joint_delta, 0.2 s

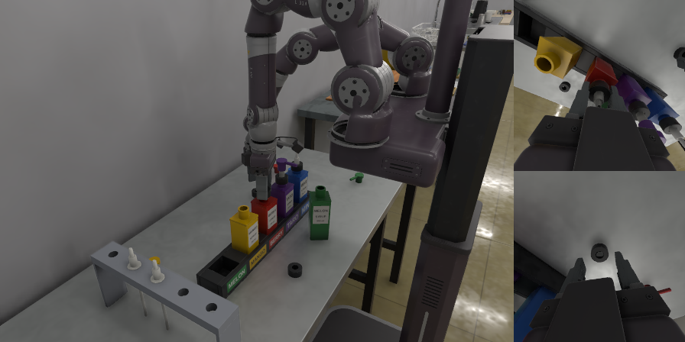R joints -25 62 34 58 0 26 -35, 462 1 55, 0 0 -100, 87 -50 0, 56. L joints 2 15 54 111 -32 1 49, 300 200 169, 0 0 -100, 34 -94 0, 37. Torso joints 841. Base. Camera -181 928 688, 50 -73 -46, -83 -56 -3

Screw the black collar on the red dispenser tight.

L502508489506368497351490 B500500500
